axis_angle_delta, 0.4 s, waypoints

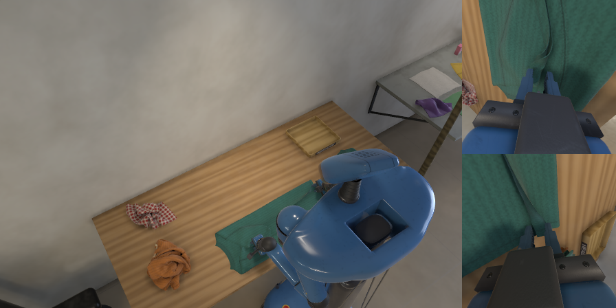R 424 -274 833, 59 0 -81, 81 0 59, 23. L 311 233 837, 51 0 -86, -86 0 -51, 24. Base. Camera -470 795 2741, 56 -32 -77, -53 -85 -3

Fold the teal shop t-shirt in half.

right position: -2.9 0.0 0.0; rotation: 0.01 1.00 -0.01 2.1; gripper: 2.8
left position: -2.4 0.0 0.2; rotation: -0.07 1.00 0.01 2.5
base: 0.0 0.0 0.0
